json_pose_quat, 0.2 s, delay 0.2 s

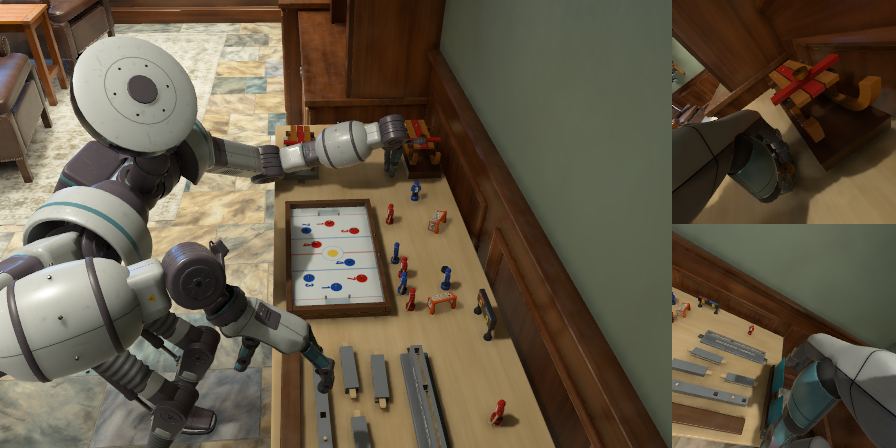R 544 -406 348, 0 1 -100, 100 0 0, 119, tips 21 -14 152, 30 130 154, 6 130 155. L 649 739 23, 0 1 -100, 17 -99 -1, 15, tips 22 -39 153, 34 -76 155, 8 -72 154. Base. Camera 714 -961 1127, -12 77 -63, 99 17 2
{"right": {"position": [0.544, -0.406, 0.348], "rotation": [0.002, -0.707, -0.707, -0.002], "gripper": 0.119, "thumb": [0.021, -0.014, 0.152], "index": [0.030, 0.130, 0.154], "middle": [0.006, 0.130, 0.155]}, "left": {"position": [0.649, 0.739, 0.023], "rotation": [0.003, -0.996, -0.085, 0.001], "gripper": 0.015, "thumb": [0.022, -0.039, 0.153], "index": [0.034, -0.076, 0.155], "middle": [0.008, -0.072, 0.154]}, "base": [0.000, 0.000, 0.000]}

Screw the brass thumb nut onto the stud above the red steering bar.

{"right": {"position": [0.543, -0.400, 0.351], "rotation": [0.000, -0.707, -0.707, 0.000]}, "left": {"position": [0.649, 0.743, 0.019], "rotation": [0.001, -0.996, -0.087, 0.002], "gripper": 0.001, "thumb": [0.023, -0.051, 0.150], "index": [0.032, -0.069, 0.153], "middle": [0.009, -0.068, 0.152]}, "base": [0.000, 0.000, 0.001]}
